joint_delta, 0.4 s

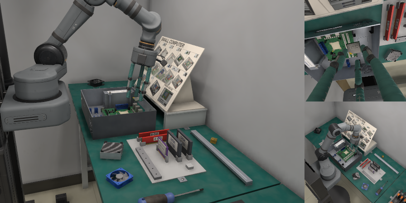R joints -69 82 29 95 -26 79 114, 431 61 138, -20 -1 -98, 52 -85 -10, 47. Torso joints 718. Base. Camera 102 -894 491, 37 86 -35, 93 -37 5

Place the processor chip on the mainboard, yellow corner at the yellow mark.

R405503513557552419623492 B500500500
